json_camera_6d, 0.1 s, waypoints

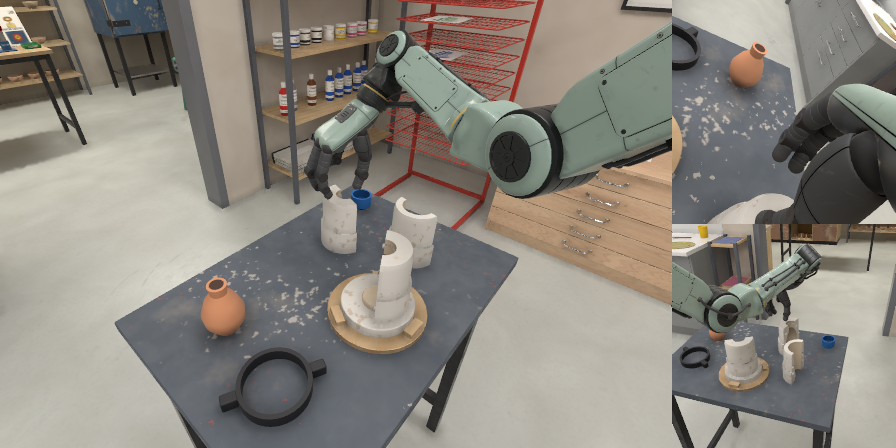R 11 -80 734, 0 81 59, -92 23 -31, 49, tips 19 21 149, 30 90 150, 8 90 150, -14 48 80. Base. Camera 1364, 1 -81 -59
{"arm": {"position": [0.011, -0.080, 0.734], "rotation": [0.385, 0.542, -0.747, -0.923, 0.226, -0.312], "gripper": 0.049, "thumb": [0.019, 0.021, 0.149], "index": [0.030, 0.090, 0.150], "middle": [0.008, 0.090, 0.150], "ring": [-0.014, 0.048, 0.080]}, "base": [0.000, 0.000, 0.000]}

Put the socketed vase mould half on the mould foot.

{"arm": {"position": [0.001, -0.087, 0.753], "rotation": [0.449, 0.527, -0.722, -0.894, 0.256, -0.368], "gripper": 0.049, "thumb": [0.019, 0.022, 0.149], "index": [0.030, 0.089, 0.150], "middle": [0.008, 0.090, 0.150], "ring": [-0.014, 0.048, 0.080]}, "base": [0.000, 0.000, 0.000]}
